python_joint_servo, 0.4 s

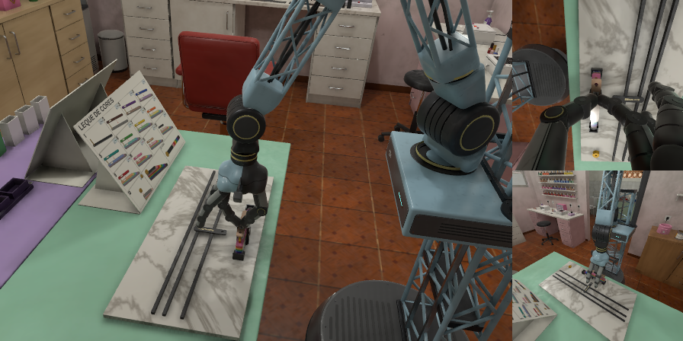R joints -28 28 -9 126 10 27 11, 542 181 111, 1 1 -100, 100 0 1, 0, tips 0 -11 175, 30 95 176, 0 8 178, -30 95 177. Torso joints 516. Camera 421 944 778, 10 -82 -56, -99 -15 5
arm.servo_j([-0.486, 0.480, -0.151, 2.200, 0.168, 0.464, 0.199])
arm.gripper.move(0.000)
arm.move_thumb(0.000, -0.011, 0.175)
arm.move_index(0.030, 0.095, 0.176)
arm.move_middle(0.000, 0.008, 0.178)
arm.move_ring(-0.030, 0.095, 0.177)
torso.move(0.516)

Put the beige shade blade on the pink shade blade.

arm.servo_j([-0.486, 0.498, -0.145, 2.200, 0.173, 0.445, 0.200])
arm.move_thumb(0.000, 0.006, 0.167)
arm.move_middle(0.000, -0.021, 0.161)
arm.move_ring(-0.030, 0.095, 0.176)
